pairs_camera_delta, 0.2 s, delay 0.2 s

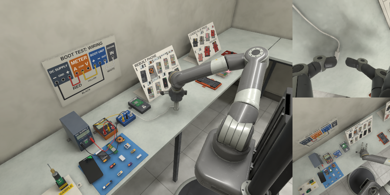R 206 41 1288, 10 52 85, 7 -85 52, 18, tips 0 -22 158, 30 124 157, 0 20 160, -30 122 160. Base. Camera 1721, -6 -77 -63

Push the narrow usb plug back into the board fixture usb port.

position x=-2 y=+14 z=+9 rotation rx=+5.3 ry=+6.0 rz=+5.1 grip=+1 thumb thumb_x=+0 thumb_y=+0 thumb_z=+0 index index_x=+0 index_y=+1 index_z=-2 middle middle_x=+0 middle_y=+0 middle_z=+0 ring ring_x=+0 ring_y=+4 ring_z=-4 | base forward=+0 left=+0 turn_left=+0.0
